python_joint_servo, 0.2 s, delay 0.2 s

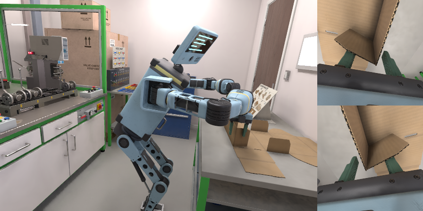R joints 118 38 -84 103 90 -95 -25, 506 -167 86, -1 0 -100, 100 1 -1, 60. L joints 117 34 -83 103 89 -96 -19, 500 136 87, 0 0 -100, -100 -2 0, 61. Torso joints 366. Base. Camera 252 -1210 485, -18 95 -26, 98 21 6
right.servo_j([2.054, 0.656, -1.469, 1.798, 1.566, -1.663, -0.437])
right.gripper.move(0.060)
left.servo_j([2.039, 0.587, -1.446, 1.801, 1.550, -1.676, -0.340])
left.gripper.move(0.061)
torso.move(0.366)
base.move(0.000, 0.000, 0.000)

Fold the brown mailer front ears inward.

right.servo_j([2.054, 0.566, -1.471, 1.793, 1.561, -1.661, -0.352])
right.gripper.move(0.038)
left.servo_j([2.035, 0.487, -1.446, 1.776, 1.543, -1.680, -0.271])
left.gripper.move(0.038)
